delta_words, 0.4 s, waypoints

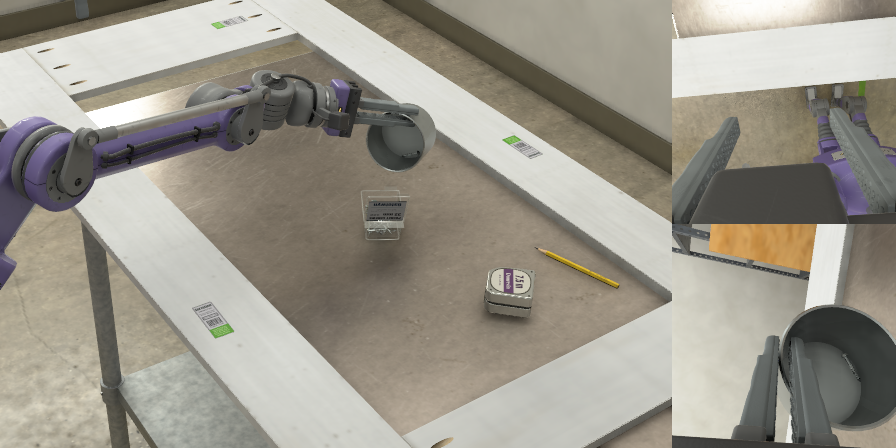R 134 894 1558, 93 25 28, -20 96 -19, 8. L -393 721 1595, 0 100 0, 56 0 -83, 80. Camera 1068, 1 58 81, 100 -2 0

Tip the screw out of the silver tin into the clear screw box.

R left 5 down 10 near 13 tipaway 10 tipright 3 close 8
